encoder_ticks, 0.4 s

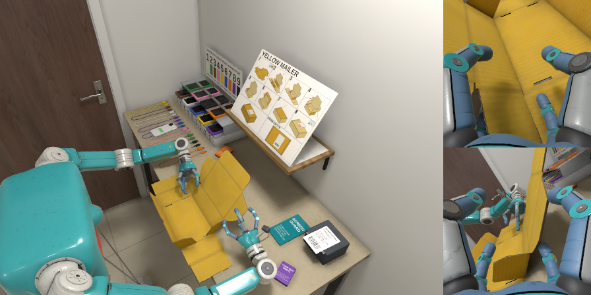R joints 54 29 -10 40 -46 88 -102, 603 -199 990, 6 98 20, 23 18 -96, 91, tips 0 -52 123, 52 0 123, 0 52 123, -52 0 123. L joints 52 25 -21 62 -76 89 -133, 531 89 898, -21 -89 -41, -87 -3 49, 76, tips 0 45 123, 45 0 123, 0 -45 123, -47 0 123. Torso joints 388. Base. Camera 242 -761 1900, 35 67 -65, 89 -46 0
2657,2380,1929,2506,1526,3047,888,91,0,-52,123,52,0,123,0,52,123,-52,0,123,2643,2332,1806,2750,1179,3056,531,76,0,45,123,45,0,123,0,-45,123,-47,0,123,388,0,0,2048

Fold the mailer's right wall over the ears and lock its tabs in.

2425,2460,1998,2849,1549,2878,977,91,0,-52,123,52,0,123,0,52,123,-52,0,123,2608,2340,1809,2812,1154,3018,488,76,0,45,123,45,0,123,0,-45,123,-64,0,121,388,0,0,2048
